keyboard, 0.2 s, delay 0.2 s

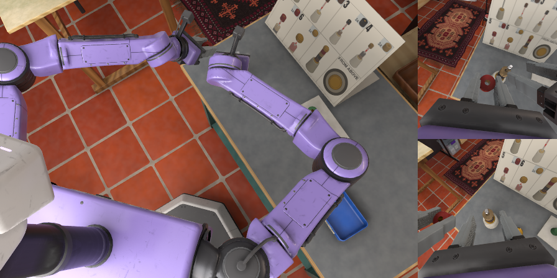R -11 853 510, 13 76 64, 98 -1 -20, 54. L -97 843 546, 52 72 46, 66 0 -75, 31. Base. Camera 1070, -10 95 29, 99 11 0

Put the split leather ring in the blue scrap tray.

R> d2 f15 w10 L> x10
